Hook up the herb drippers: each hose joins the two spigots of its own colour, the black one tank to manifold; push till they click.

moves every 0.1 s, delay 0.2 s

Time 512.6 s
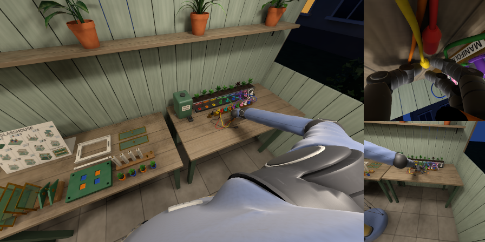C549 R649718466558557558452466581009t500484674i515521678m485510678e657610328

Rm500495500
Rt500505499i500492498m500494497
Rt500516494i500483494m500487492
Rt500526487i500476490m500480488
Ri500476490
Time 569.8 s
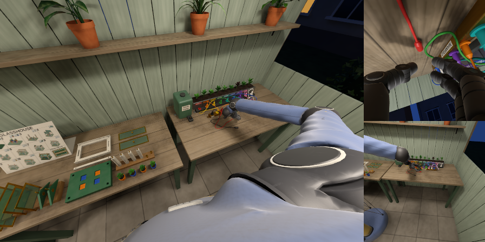C549 R630706454563558552460466585025t500476676i515523678m485523678e653602338

R487509491500502500500t500504499i500496499m500496499
R487513491500503499500t500499500i500501500m500501500
R489515492500503499500t500504499i500496499m500496499
R493514495t500499501i500501501m500501501
R496513497t500499501
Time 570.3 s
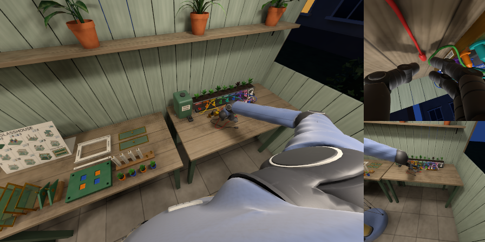C549 R624713451565557550463466587019t500479676i515520677m485520677e649610338

R499508498
R499504498m500501500
R499502498
hold
Rt500503501i500494500m500495500
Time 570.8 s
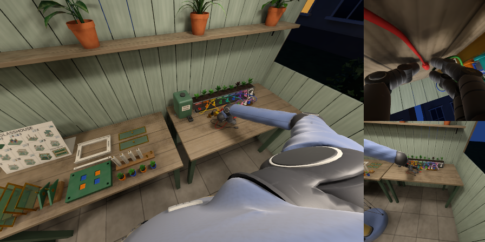C549 R624717451566557549463467587019t500480676i515521678m485521678e647611339

hold
Rt500503501m500495500
Rt500504501i500494500m500495500
Rt500505500i500494500m500495500
Rt500505500i500494500m500495500
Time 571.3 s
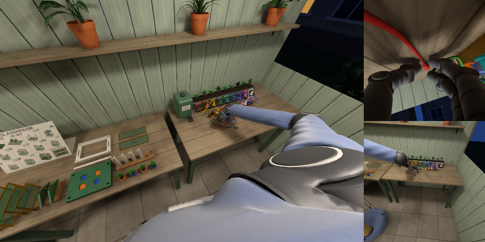C549 R624717451566557550463467587010t500484677i515516679m485516678e647611339

Rt500506500i500493499m500495500
Ri500492499m500495500
Rt500503499i500494498m500497499
Rt500508496i500488496m500493497
Rt500513494i500484494m500490496
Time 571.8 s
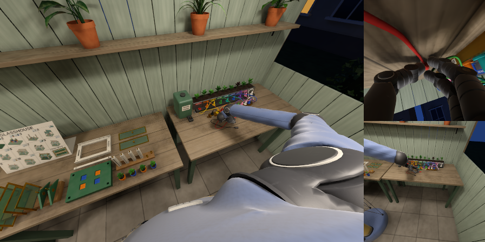C549 R623717451565557550464466587000t500491677i515514680m485509678e648611339

Rt500513494i500483493m500490496
Rt500510495
hold
hold
hold
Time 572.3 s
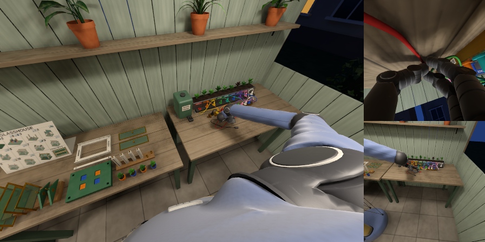C549 R623717451565557550464465586000t500497674i515512679m485507677e648611339

R499501493
R497499488e500500500
R495498483
R494499478
R494500478
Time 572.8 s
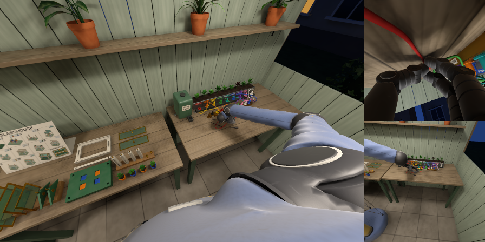C549 R622717447565557550463466587000t500497674i515508677m485507677e648611338

R495501483
R496501490t500506497i500492497m500493497
R498502494t500495500i500501499m500502499
Rt500483502i500511500m500513500
Rt500479502i500514500m500516501
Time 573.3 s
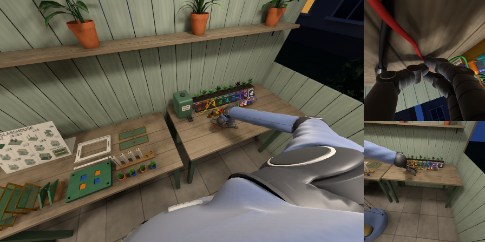C549 R621717441565557550463466587000t500496674i515509678m485507677e650613335

R498500498t500483502i500515501
Ri500513502m500508501
Rt500493502i500505501
Rt500492502i500499500
Rt500492503i500498500
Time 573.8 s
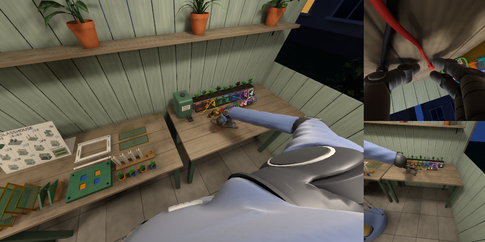C549 R620717441565557550463467587022t500480675i515526678m485523678e649614335

Rt500491503
Rt500491503i500499500
Rt500490503
R500497498t500490503
R500491498t500489503
R501484499
R504479502t500499500
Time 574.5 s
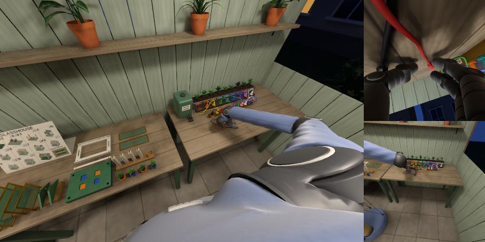C549 R621716440565557550463467587030t500471678i515523678m485523678e650614334

R509480505t500505499
R515484509t500507498
R516488510
R512492507e505483506
R506495503
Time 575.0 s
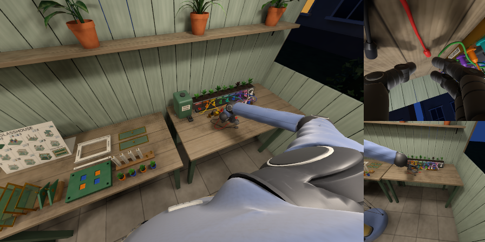C549 R627708445565557549463467587027t500474677i515523678m485523678e653609334

hold
R499497498
hold
hold
R499501499t500501500i500499500m500499500
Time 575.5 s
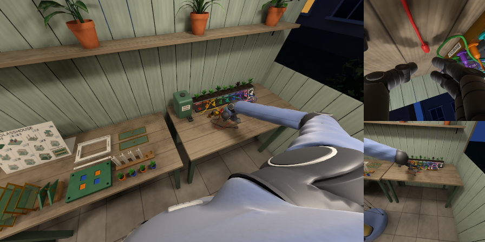C549 R628707446565557550463467587026t500475676i515523678m485523678e653606335

R500505500500499500500t500506499i500495499m500495499
R500509501500497501500t500502500i500498500m500498500
R502512503500496501500t500507498i500494498m500494498
R504512504500495500500t500499500i500501500m500500501
R504511505501495500500t500499501
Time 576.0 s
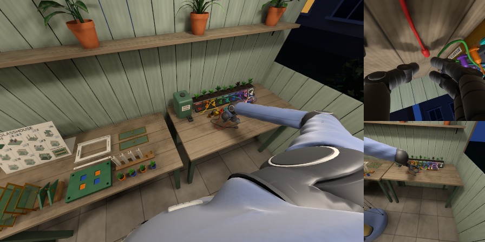C549 R629712447563558551461467586019t500479676i515520678m485520678e654604336

R504509505i500502501m500502501
R503508505
R503505503
R501503501t500499500
R501503500
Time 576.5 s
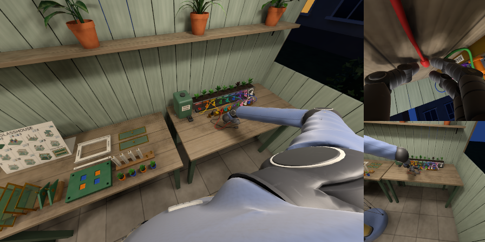C549 R631717451561557554457466584019t500480676i515521678m485521678e654602337

Rt500497501
Rt500496502
R499502500t500495502
Rt500500502i500496500m500496500
R499503500t500502501m500495500
R499504501i500495500m500495500
